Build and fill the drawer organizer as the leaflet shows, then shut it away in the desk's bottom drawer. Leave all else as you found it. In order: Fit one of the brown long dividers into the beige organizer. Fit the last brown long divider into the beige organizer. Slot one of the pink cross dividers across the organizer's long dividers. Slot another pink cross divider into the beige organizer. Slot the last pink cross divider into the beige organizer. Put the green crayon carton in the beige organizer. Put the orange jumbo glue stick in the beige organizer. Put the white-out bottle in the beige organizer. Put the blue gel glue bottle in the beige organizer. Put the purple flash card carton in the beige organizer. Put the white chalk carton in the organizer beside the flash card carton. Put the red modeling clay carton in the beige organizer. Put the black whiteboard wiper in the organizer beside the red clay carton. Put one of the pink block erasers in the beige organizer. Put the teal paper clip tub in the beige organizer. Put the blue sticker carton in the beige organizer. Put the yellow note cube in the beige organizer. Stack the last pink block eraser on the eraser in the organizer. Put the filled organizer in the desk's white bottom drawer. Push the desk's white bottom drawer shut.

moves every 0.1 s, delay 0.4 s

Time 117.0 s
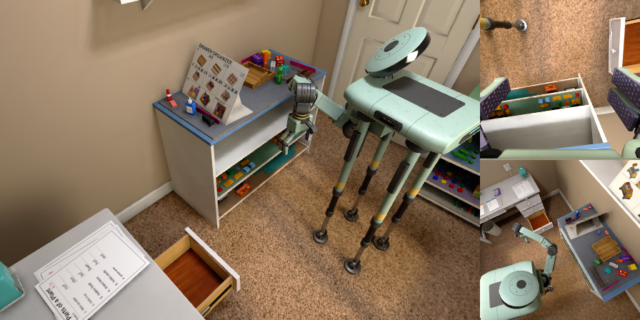C544 R558700480500600500417500444120e573679560

hold
R500499500
R500495500e500495500
R500490500e500490500
R500485500e500485500
R500482500e500482500
R500478500e501479499
R500475500e501478498
R500477500e501479499
R500479500e500479500
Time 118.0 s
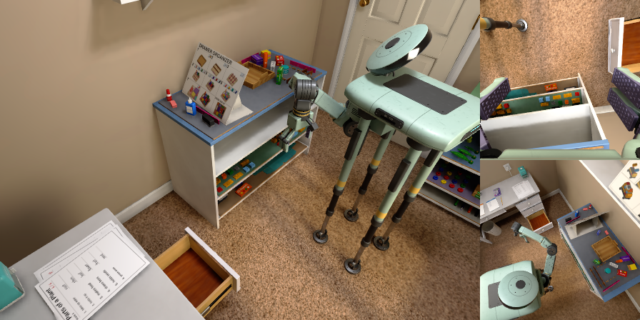C544 R558694481500600500417500444120e573673560

R500481500e500480500
R500481500e500481500
R500480500e500481500
R500481500e500480500
R500481500e500480500
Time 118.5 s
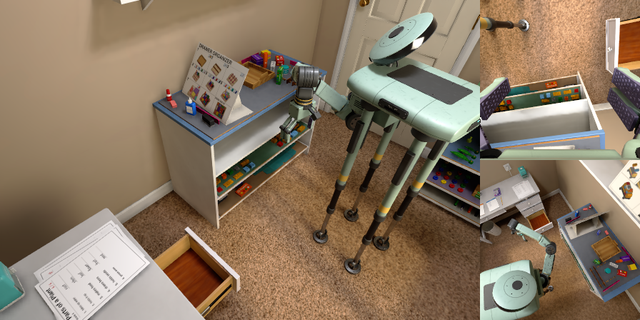C544 R558682481500600500417500444120e574661559

R500481500e500480500
R500481500e499480500
R500480500e499479500
R500479500e500479500
R500479500e500479500
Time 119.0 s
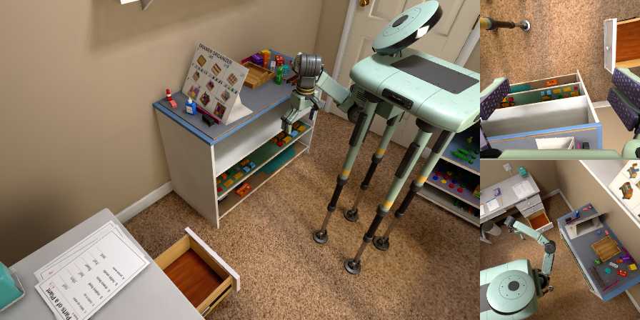C544 R558672481500600500417500444120e574651559

R500478500e500479499
R500479500e500479500
R500480500e500480500
R500481500e500480500
R500480500e500480500
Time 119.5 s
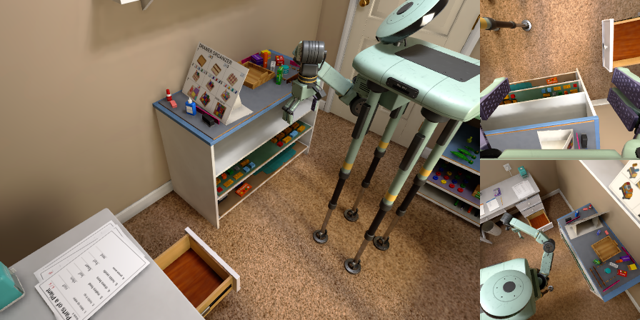C544 R558661481500600500417500444120e574640559

R500480500e500479500
R500479500e500479500
R500479500e500479500
R500481500e499480500
R500485500e498482502
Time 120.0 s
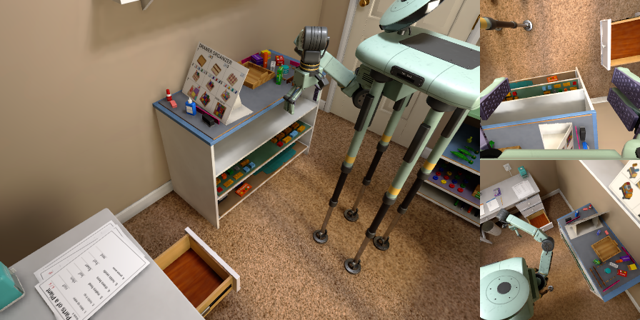C544 R558650480500600500417500444120e574629559

R500490500e498487502
R500495500e499493501
hold
hold
hold
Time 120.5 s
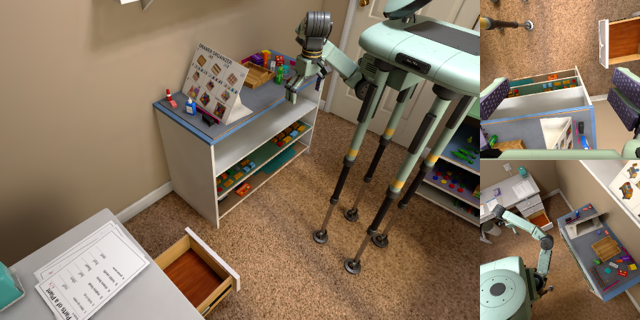C544 R558641480500600500417500444120e573619560

B506499500
B519495500
B535491500
B546489500
B548489500
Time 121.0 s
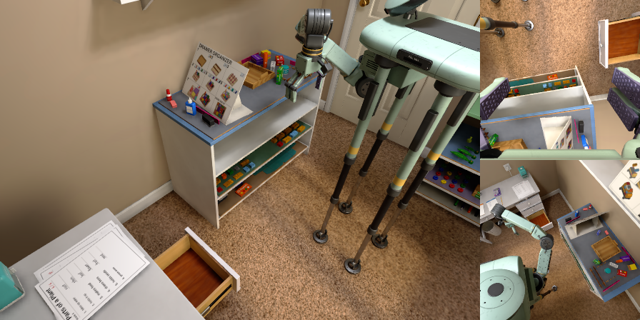C544 R558640481500600500417500444120e573619561

B540490500
B525494500
B510498500
hold
hold
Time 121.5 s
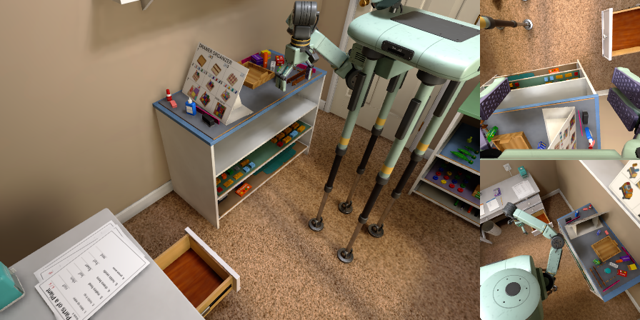C544 R549640502500600500417500444120e565619581

hold
hold
hold
hold
hold
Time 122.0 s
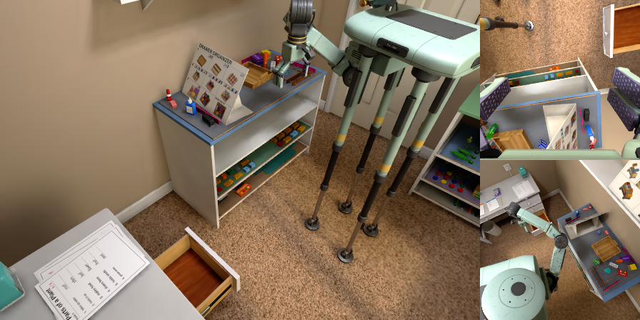C544 R549640504500600500417500444120e564619583

R501498501498500499500
R502495503497500497500
R505490506494499495500
R507484509490499493500
R510478513486499491500
R513472518483498488500
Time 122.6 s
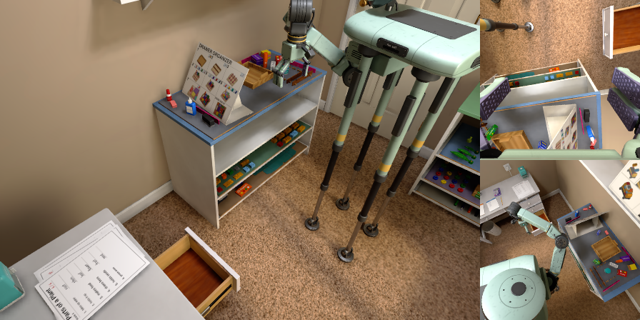C544 R550638505503600497418500443120e564619585

R517465525481496487500
R519460531479494487500
R522457537478493487500
R523457541478491488500
R524460544479490490500
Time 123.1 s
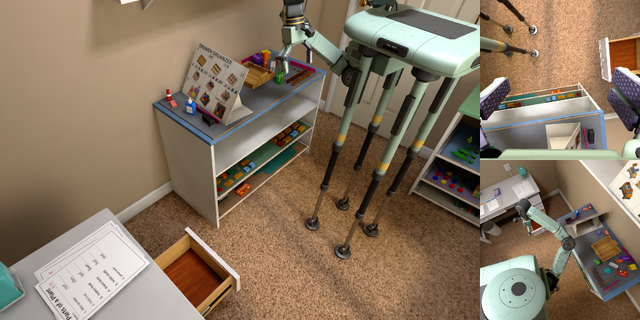C544 R556626513519594472420499441120e563624598

R525463546480489491500
R527466548481488493500
R529469549482488495500
R530473551482487496500
R530478552483485497500
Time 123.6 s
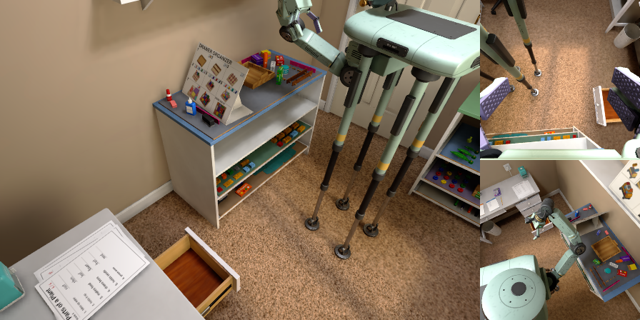C544 R569602537544568442430485430120e563635616

R530482553484484499500
R531486553484484500500
R533490555484483501500
R532494556484481502460
R532498556485480503460
